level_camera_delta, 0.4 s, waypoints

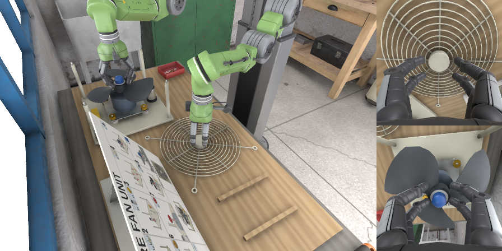R -247 470 724, 0 100 0, -91 0 -41, 41, tips 18 -28 146, 18 29 146, -18 28 146, -18 -29 146. L 44 573 554, 0 100 1, -13 1 -99, 56, tips 19 36 146, 18 -36 147, -18 -36 146, -18 36 146. Base. Camera 630, 0 69 72, 100 -1 0

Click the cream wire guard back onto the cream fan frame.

R499478510500500500499t500501500i500499500m500501501r500500501 L501518500500500500499t500500500i500500500m500500500r500500500 B500500500
